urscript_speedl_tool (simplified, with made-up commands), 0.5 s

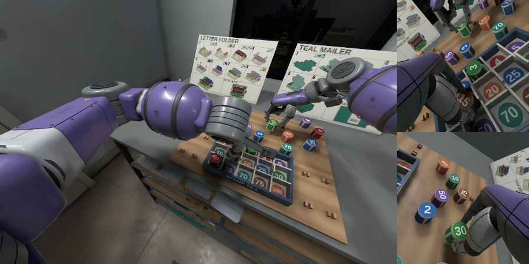R 291 328 392, 0 100 0, -74 0 67, 17, tips 15 24 124, 15 68 125, 6 44 68, -10 40 60. L 120 345 259, 0 100 0, -54 0 -84, 20, tips 15 -22 124, 15 -69 125, 7 -45 63, -10 -43 56. Base. Camera 399, 0 70 71, 100 0 0

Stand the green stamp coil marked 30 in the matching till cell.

right: speedl(in_tool([0.101, -0.058, -0.046, 0.00, 0.00, 0.45]), a=5)
right: rq_move(250)
right: set_thumb([0.000, 0.000, 0.000])
right: set_index([0.000, 0.000, 0.000])
right: set_middle([0.000, 0.002, -0.009])
right: set_ring([0.000, 0.003, -0.006])
left: speedl(in_tool([-0.018, -0.018, -0.049, 0.00, 0.00, 0.03]), a=5)
left: rq_move(179)
left: set_thumb([0.000, 0.010, 0.000])
left: set_index([0.000, -0.016, 0.000])
left: set_middle([0.000, 0.002, 0.014])
left: set_ring([0.000, 0.002, 0.010])
set_base([0.000, 0.000, 0.000])
